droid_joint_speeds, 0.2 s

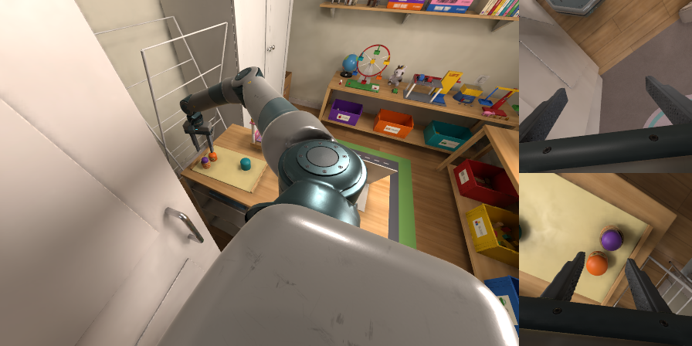R joints 83 54 -112 58 -78 65 -106, 654 -587 859, 0 0 -100, 95 32 0, 66. L joints 83 132 -62 133 -70 103 -115, 139 581 1177, 0 0 -100, -86 50 0, 128. Torso joints 785. Base. Head -65 50. Camera 85 -69 1506, 27 -58 -77, -91 -42 0

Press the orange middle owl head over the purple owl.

[-0.27, -0.14, 0.12, -0.57, 0.17, -0.04, -0.44, 0.42, 0.00, 0.00, -0.01, -0.01, -0.01, 0.00, -0.01, 0.00, 0.000, 0.000, 0.000, 0.00, 0.00, 0.00]
